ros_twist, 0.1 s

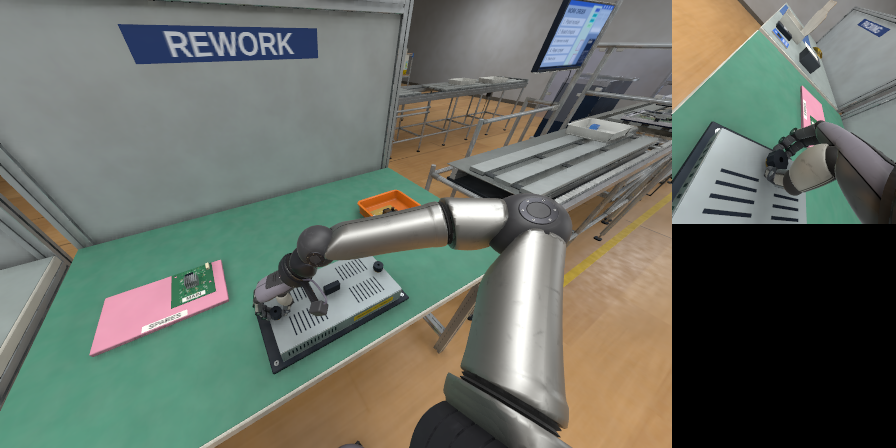R 403 -48 865, 0 -1 -100, 40 92 -1, 18, tips 14 25 104, 20 56 105, 4 55 105, -9 36 47. Base. Camera 125 -42 1307, 68 -36 -63, -47 -88 0

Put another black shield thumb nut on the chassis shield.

twist: {linear: {x: 0.004, y: -0.003, z: 0.001}, angular: {x: 0.06, y: 0.04, z: -1.37}}
gripper: {position: 0.003}
thumb: {thumb_x: 0.000, thumb_y: 0.000, thumb_z: 0.000}
index: {index_x: 0.000, index_y: 0.000, index_z: 0.000}
middle: {middle_x: 0.000, middle_y: 0.000, middle_z: 0.000}
ring: {ring_x: 0.000, ring_y: 0.000, ring_z: 0.000}
cmd_vel: {linear: {x: 0.000, y: 0.000}, angular: {z: 0.00}}
